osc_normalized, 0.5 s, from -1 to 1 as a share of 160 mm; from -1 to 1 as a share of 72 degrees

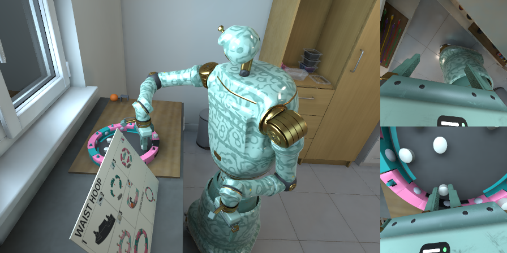R 439 -209 822, 0 0 -100, -1 -100 0, 23. L 254 237 690, 0 0 -100, 0 -100 0, 110. Base. Camera 697 665 1533, -42 -73 -54, -89 45 8

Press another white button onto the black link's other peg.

[-0.146, 0.206, 0.292, 0.004, -0.004, 0.164, 1.00, 0.000, 0.000, 0.000, 0.000, 0.000, 0.000, -1.00, 0.000, 0.000, 0.000]
